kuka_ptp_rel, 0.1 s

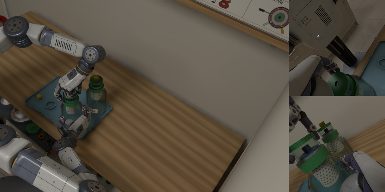R joints 84 79 -128 143 -49 -38 -172, 408 -135 91, 29 90 -32, 96 -28 8, 90, tips 15 -3 124, 21 105 125, 4 98 126, -13 96 122, -28 97 106. L joints 109 -15 -99 56 143 -112 -123, 409 -128 204, 0 1 -100, 95 -33 0, 62, tips 16 -7 124, 25 -84 125, 7 -84 125, -10 -43 58, -22 -41 53. Torso joints 592. Base. Camera -77 -850 1111, 56 40 -72, 66 -74 11

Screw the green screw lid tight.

R: PTP_REL {A1 0.01, A2 0.13, A3 -0.01, A4 0.06, A5 -0.08, A6 0.07, A7 0.02}
R: GRIP(74.7)
L: PTP_REL {A1 -1.48, A2 3.48, A3 2.39, A4 3.64, A5 -0.64, A6 5.54, A7 10.62}
L: GRIP(60.8)
L: SET_index({index_x -1.1, index_y 0.0, index_z 0.0})
L: SET_ring({ring_x 0.0, ring_y 0.2, ring_z 1.7})
L: SET_little({little_x 0.4, little_y 0.2, little_z 1.4})
